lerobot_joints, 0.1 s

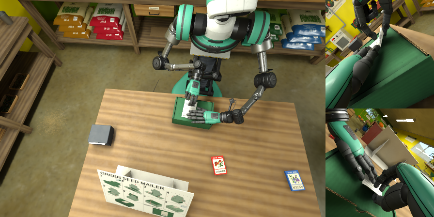R joints 35 27 -47 135 162 95 -134, 490 -89 887, 44 -15 -88, 89 0 45, 12, tips 15 33 124, 23 60 125, 5 60 125, -10 42 58, -22 42 54. L joints 62 26 -49 78 97 -68 -61, 554 -3 815, 0 -31 -95, 2 95 -31, 31, tips 55 -104 75, 27 -145 95, 4 -155 98, -17 -146 95, -40 -123 85. Torso joints 179. Base. Camera 940 -145 1778, -39 -11 -91, -19 98 -4
{"right_j1.pos": 35.5, "right_j2.pos": 27.3, "right_j3.pos": -47.2, "right_j4.pos": 135.4, "right_j5.pos": 161.9, "right_j6.pos": 95.2, "right_j7.pos": -133.6, "right_grip.pos": 12, "right_thumb_x.pos": 15.1, "right_thumb_y.pos": 33.4, "right_thumb_z.pos": 124.1, "right_index_x.pos": 23.4, "right_index_y.pos": 60.1, "right_index_z.pos": 125.0, "right_middle_x.pos": 5.4, "right_middle_y.pos": 59.8, "right_middle_z.pos": 124.6, "right_ring_x.pos": -10.0, "right_ring_y.pos": 41.7, "right_ring_z.pos": 58.2, "right_little_x.pos": -22.3, "right_little_y.pos": 41.5, "right_little_z.pos": 53.6, "left_j1.pos": 62.2, "left_j2.pos": 25.9, "left_j3.pos": -49.1, "left_j4.pos": 78.0, "left_j5.pos": 97.1, "left_j6.pos": -68.3, "left_j7.pos": -60.7, "left_grip.pos": 32, "left_thumb_x.pos": 55.1, "left_thumb_y.pos": -103.9, "left_thumb_z.pos": 74.8, "left_index_x.pos": 27.4, "left_index_y.pos": -144.5, "left_index_z.pos": 95.3, "left_middle_x.pos": 4.3, "left_middle_y.pos": -155.3, "left_middle_z.pos": 98.0, "left_ring_x.pos": -17.4, "left_ring_y.pos": -146.0, "left_ring_z.pos": 95.4, "left_little_x.pos": -39.7, "left_little_y.pos": -123.4, "left_little_z.pos": 84.9, "t1.pos": 179.2, "forward.pos": 0.0, "left.pos": 0.0, "turn_left.pos": 0.0}

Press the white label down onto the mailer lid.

{"right_j1.pos": 27.6, "right_j2.pos": 12.4, "right_j3.pos": -33.6, "right_j4.pos": 134.9, "right_j5.pos": 164.6, "right_j6.pos": 98.6, "right_j7.pos": -150.5, "right_grip.pos": 20, "right_thumb_x.pos": 14.2, "right_thumb_y.pos": 28.1, "right_thumb_z.pos": 124.8, "right_index_x.pos": 24.0, "right_index_y.pos": 61.6, "right_index_z.pos": 125.4, "right_middle_x.pos": 6.2, "right_middle_y.pos": 62.1, "right_middle_z.pos": 125.0, "right_ring_x.pos": -10.0, "right_ring_y.pos": 38.7, "right_ring_z.pos": 62.2, "right_little_x.pos": -21.3, "right_little_y.pos": 39.5, "right_little_z.pos": 58.1, "left_j1.pos": 62.9, "left_j2.pos": 25.7, "left_j3.pos": -50.3, "left_j4.pos": 77.6, "left_j5.pos": 95.6, "left_j6.pos": -68.8, "left_j7.pos": -59.7, "left_grip.pos": 17, "left_thumb_x.pos": 55.0, "left_thumb_y.pos": -103.9, "left_thumb_z.pos": 74.9, "left_index_x.pos": 26.8, "left_index_y.pos": -138.9, "left_index_z.pos": 102.1, "left_middle_x.pos": 3.3, "left_middle_y.pos": -152.0, "left_middle_z.pos": 102.3, "left_ring_x.pos": -17.4, "left_ring_y.pos": -141.0, "left_ring_z.pos": 101.4, "left_little_x.pos": -39.7, "left_little_y.pos": -123.4, "left_little_z.pos": 84.9, "t1.pos": 179.4, "forward.pos": -0.1, "left.pos": -0.2, "turn_left.pos": 0.0}
